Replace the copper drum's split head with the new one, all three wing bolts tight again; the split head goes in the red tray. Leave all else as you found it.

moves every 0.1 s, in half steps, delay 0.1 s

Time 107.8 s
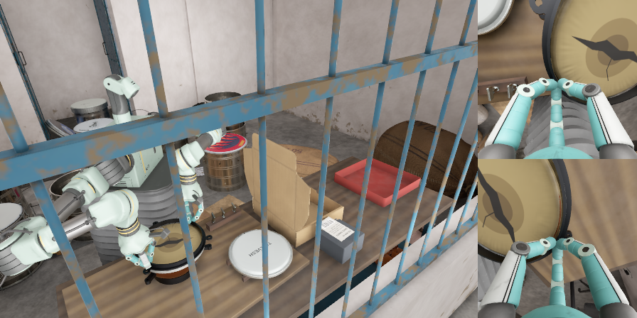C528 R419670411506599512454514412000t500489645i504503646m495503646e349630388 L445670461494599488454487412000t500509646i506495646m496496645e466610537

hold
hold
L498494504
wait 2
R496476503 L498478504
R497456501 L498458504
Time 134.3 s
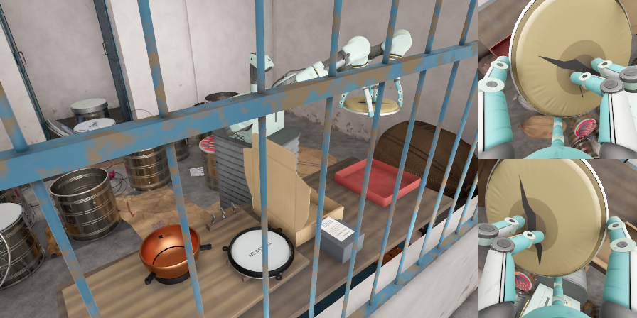C528 R627606548526595517420531449121t500467646i571547646m426545644e547577530 L650606562473595483420468449119t500533646i571458646m424458645e627577625

R554614517 L540612509
R543620513 L529616506
R532622512 L521618504
R525622508 L513618502
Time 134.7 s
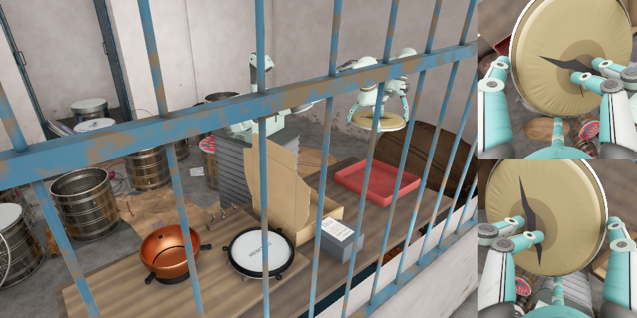C528 R635626549526595517420531449121t500467646i571546646m426545644e553589528 L658626564473595483420468449119t500533646i571458646m424458645e635588630

R521618508503500499500e524592483 L509618500
R521618508e523592489 L508616502497498501500
R521618508 L509616500
R522618509 L508616502
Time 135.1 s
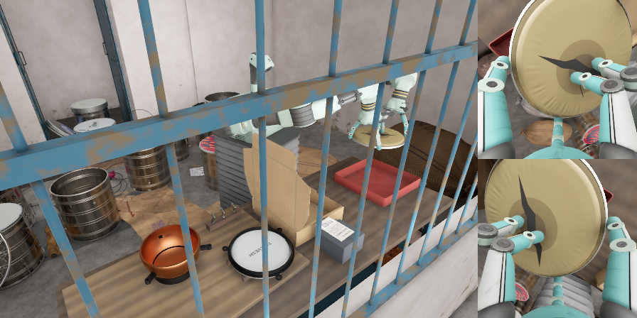C528 R639646550526595517420531448120t500467646i571546646m426544644e556603524 L662646565473595483420468449119t500533646i571458646m424459645e641600634

R520618510 L509616500e517580497
R520616510 L507616499e513582496
R518614509 L507612499
R516600508 L504598500
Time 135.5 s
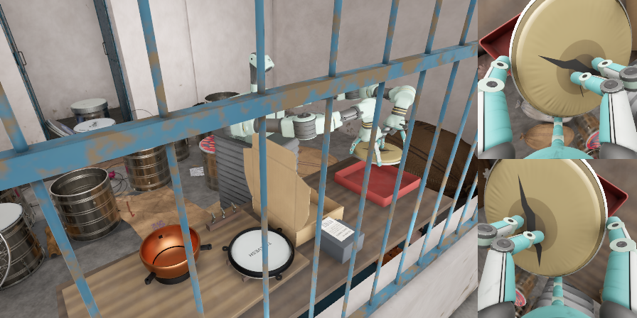C528 R642663551526595517420531448120t500467646i571546646m426544644e558615524 L665663565473595483420468449119t500533646i571458646m424459645e643613635

R513580509 L503578499
R508548506 L496548498
R504522506
hold
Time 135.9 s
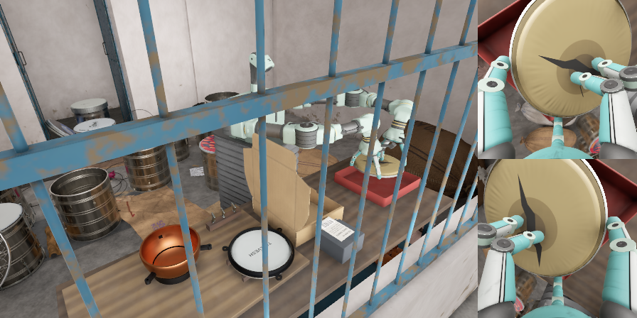C528 R644676551526595517420531448120t500467646i571546646m426544644e559622526 L667676566473595483420468449118t500533646i571458646m424459645e644619635

hold
hold
hold
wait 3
R503516504 L489516495
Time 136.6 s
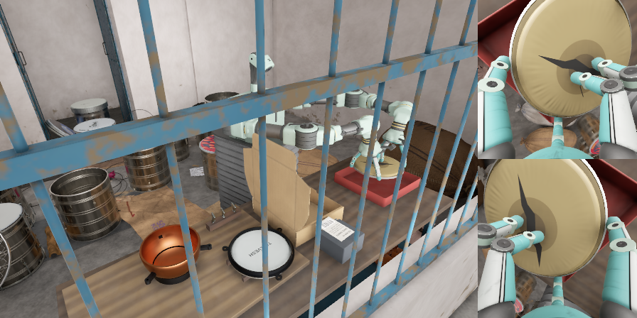C528 R644677551526595517420531448120t500467646i571546646m426544644e559622526 L667677566473595483420468449118t500533646i571458646m424459645e644619635

R503538504 L491536495
R503558504 L491556495
R503564504 L489564495
R500566504 L489566495
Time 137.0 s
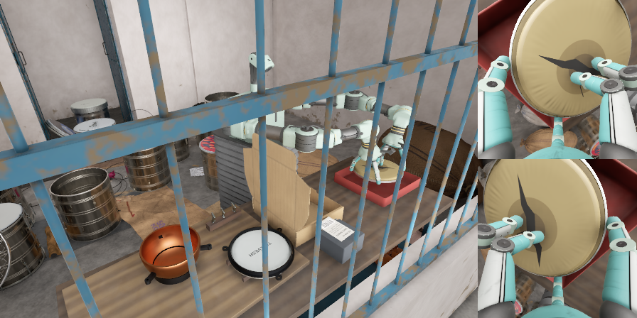C528 R644686551526595517420531448120t500467646i571546646m426544644e559627526 L667686566473595483420468449118t500533646i572458646m424459646e644624635

R500564504 L488564494
R500554504 L488554494
R500542504 L488542494
R500532504 L488532496
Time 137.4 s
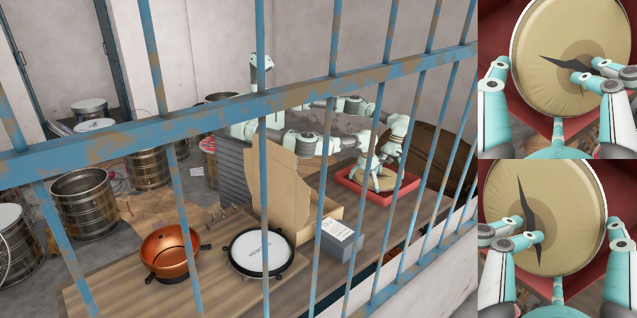C528 R644695551526595517420531448120t500467646i571546646m426544644e559633527 L667695566473595483420468449118t500533646i572458646m425459646e643630634

R499524506 L488524496
R499516506 L488516496
L488506494i499501501
hold
